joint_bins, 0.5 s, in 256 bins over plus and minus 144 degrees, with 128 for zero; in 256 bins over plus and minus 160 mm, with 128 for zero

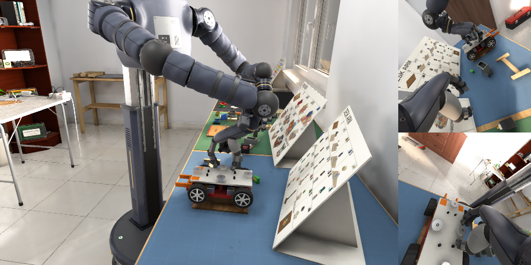R joints 70 7 -98 43 98 -103 -159, 520 -119 855, 0 1 -100, -96 -28 0, 36, tips 15 21 124, 24 72 125, 6 73 125, -10 40 66, -22 39 59. L joints 17 46 -35 116 51 -62 -6, 449 169 895, 0 0 -100, -67 74 0, 37, tips 14 -20 125, 23 -73 125, 7 -73 125, -10 -40 66, -21 -39 59. Torso joints 780. Base. Camera 996 -687 1216, -68 66 -33, 70 72 0

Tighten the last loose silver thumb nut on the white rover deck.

128 127 126 130 124 127 122 97 128 128 128 128 128 128 128 128 128 128 128 128 128 128 128 128 128 128 128 128 128 128 100 128 128 128 128 128 128 128 128 128 128 128 128 128 128 128 128 128 128 128
